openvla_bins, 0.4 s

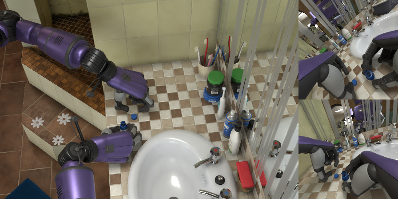R -114 134 1889, 11 -21 97, 99 5 -10, 27, tips 26 54 217, 42 107 219, 11 108 219, -18 75 98, -39 73 89. L -69 49 1937, 3 61 79, -100 -3 7, 21, tips 29 -48 196, 29 -115 198, 10 -76 130, -17 -70 115, -37 -69 104. Camera 2458, -4 -62 -79

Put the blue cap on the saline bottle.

128 128 129 128 128 128 18 128 128 128 128 128 128 128 128 128 128 128 128 128 128 128 128 137 140 128 128 128 32 128 128 128 128 128 128 128 128 128 128 128 128 128 128 128
